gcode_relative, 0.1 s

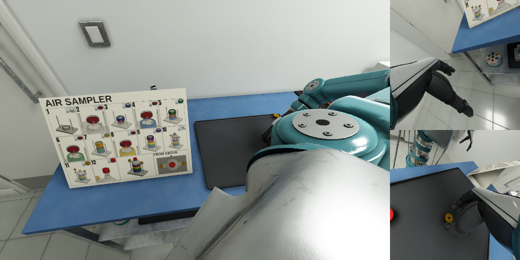R 103 -577 890, 0 0 -100, 55 83 0, 40, tips 15 20 124, 21 74 125, 4 75 125. L 364 196 892, -6 0 -100, -100 0 6, 96, tips 15 12 123, 21 -106 124, 4 -106 125. Base. Head -53 46. Camera 118 -64 1362, 42 -55 -72, -80 -61 0

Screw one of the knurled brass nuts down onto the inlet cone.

T1 G91 G1 X-0.6 Y0.8 Z-6.0 A0.0 B0.0 C0.0 S31.0
T1 M100 (thumb) 0.0 8.3 -1.0
T1 M100 (index) -1.0 -4.8 -1.1
T1 M100 (middle) 0.0 -3.1 -1.0
